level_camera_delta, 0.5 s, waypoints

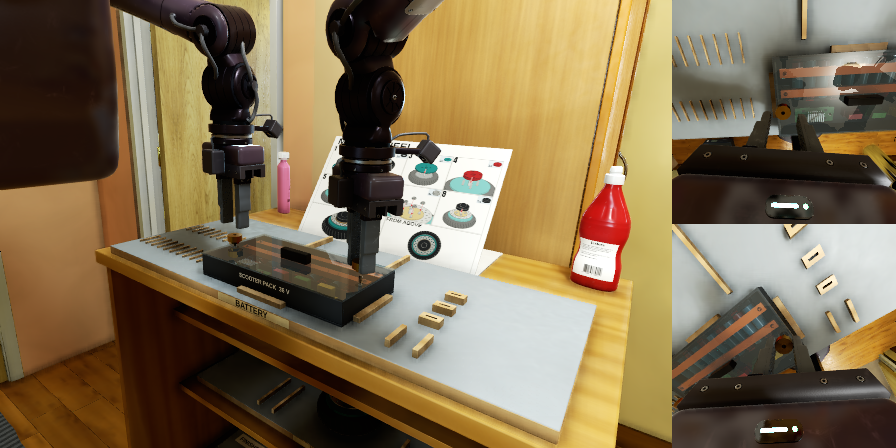R 40 193 528, 0 100 1, 41 1 -91, 23. L -162 179 673, 0 100 -1, 72 0 -70, 35. Base. Camera 280, 1 26 96, 100 -3 0

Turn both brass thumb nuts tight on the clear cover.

R501511500499500499477 L499527501501500500500 B500500500
